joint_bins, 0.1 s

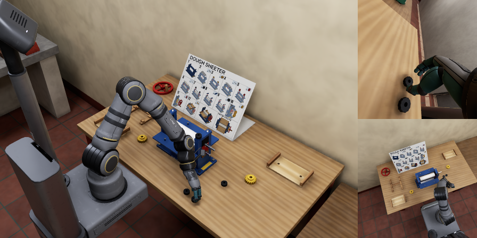R joints -9 36 -32 125 -32 36 129, 318 -215 845, 0 0 -100, -49 -87 0, 38, tips 12 14 104, 17 64 105, 3 65 105. Torso joints 573. Base. Camera -374 -855 2015, 54 56 -64, 70 -71 -3

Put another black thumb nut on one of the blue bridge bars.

129 134 129 127 129 124 130 121 128 128 128 128 128 128 128 128 128 128 128 128 128
